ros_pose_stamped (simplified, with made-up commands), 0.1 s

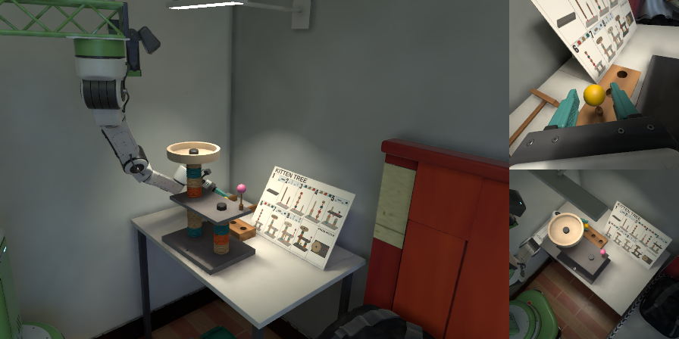R 821 284 853, 73 -50 -47, -56 -83 0, 56. Base. Camera 299 -1257 1541, 38 87 -31, 92 -39 4
pose: {position: {x: 0.8206, y: 0.2837, z: 0.8527}, orientation: {x: 0.819, y: -0.250, z: 0.492, w: 0.153}}
gripper: {position: 0.0556}
base: {forward: 0.0000, left: 0.0000, turn_left: 0.000}

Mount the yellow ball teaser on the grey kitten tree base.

pose: {position: {x: 0.8252, y: 0.2808, z: 0.8489}, orientation: {x: 0.820, y: -0.250, z: 0.493, w: 0.152}}
gripper: {position: 0.0308}
base: {forward: -0.0001, left: 0.0000, turn_left: 0.000}
